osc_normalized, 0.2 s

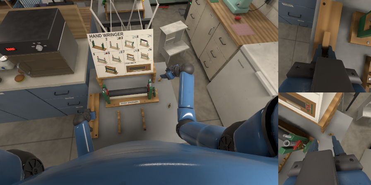R 610 -255 205, 51 29 -81, 61 -78 11, 49. L 440 300 34, 50 0 -87, 1 -100 0, 22. Base. Head -7 62. Camera 95 -8 930, 47 -6 -88, -12 -99 0

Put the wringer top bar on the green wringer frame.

[0.000, 0.000, 0.000, 0.000, 0.000, 0.000, -0.04, 0.001, 0.000, 0.061, 0.000, 0.000, 0.000, 0.75, 0.000, 0.000, 0.000, 0.000, 0.000]
